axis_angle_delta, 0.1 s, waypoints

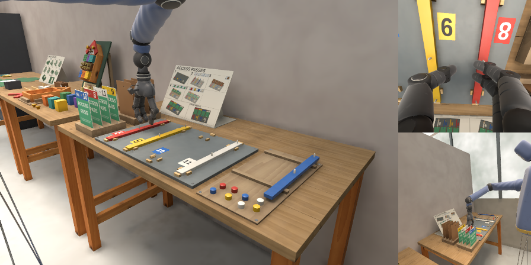R 738 -43 69, 0 0 -100, -8 100 0, 35, tips 0 -29 177, 15 28 178, -15 28 178. Base. Camera 112 -1089 444, 63 70 -35, 74 -67 -1

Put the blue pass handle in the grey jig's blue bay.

position: 1.1 -5.5 0.0; rotation: -0.42 0.50 0.76 0.6; gripper: 3.6; thumb: 0.0 -0.1 0.0; index: 0.0 0.0 0.0; middle: 0.0 0.1 0.0
base: 0.0 0.0 0.0
